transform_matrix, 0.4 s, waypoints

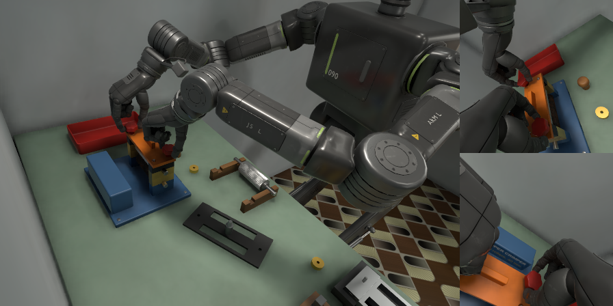R 604 -158 140, 0 0 -100, 99 11 0, 15, tips 16 26 125, 15 68 127, 6 43 74, -10 40 66, -21 39 59. L 547 -42 140, 1 0 -100, -41 91 0, 14, tips 13 -26 125, 15 -68 127, 6 -43 74, -10 -40 66, -22 -40 59. Base. Camera 725 467 544, -45 -66 -60, -87 47 14
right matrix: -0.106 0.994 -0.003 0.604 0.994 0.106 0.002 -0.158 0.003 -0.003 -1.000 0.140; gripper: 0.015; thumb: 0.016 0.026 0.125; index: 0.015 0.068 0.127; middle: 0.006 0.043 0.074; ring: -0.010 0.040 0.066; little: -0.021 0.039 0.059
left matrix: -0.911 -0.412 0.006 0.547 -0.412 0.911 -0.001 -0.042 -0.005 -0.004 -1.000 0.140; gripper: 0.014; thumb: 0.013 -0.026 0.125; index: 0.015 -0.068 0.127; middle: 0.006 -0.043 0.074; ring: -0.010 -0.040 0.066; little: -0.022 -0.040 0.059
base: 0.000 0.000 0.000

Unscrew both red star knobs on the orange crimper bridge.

right matrix: -0.764 0.645 0.000 0.604 0.645 0.764 0.000 -0.158 0.000 0.000 -1.000 0.139; gripper: 0.000; thumb: 0.016 0.047 0.118; index: 0.018 0.046 0.119; middle: 0.006 0.043 0.070; ring: -0.010 0.040 0.061; little: -0.020 0.039 0.056
left matrix: -0.373 -0.928 0.002 0.547 -0.928 0.373 0.002 -0.042 -0.002 -0.001 -1.000 0.139; gripper: 0.000; thumb: 0.018 -0.049 0.117; index: 0.019 -0.045 0.118; middle: 0.006 -0.043 0.069; ring: -0.010 -0.040 0.061; little: -0.021 -0.041 0.056
